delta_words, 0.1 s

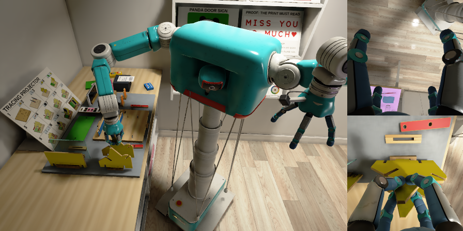R -247 720 682, -1 100 -1, 67 -1 -74, 5, tips 0 -8 122, 9 0 123, 0 10 122, -10 0 122. L 361 398 433, 0 100 0, -78 0 62, 126, tips 0 73 123, 73 0 123, 0 -73 123, -73 0 123. Base. Camera 862, 1 63 77, 100 -2 0

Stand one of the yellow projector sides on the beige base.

R left 1 up 26 away 14 tipaway 0 close 5t500521485i469500474m500470476r532500475 L right 0 tipaway 0 B500500500
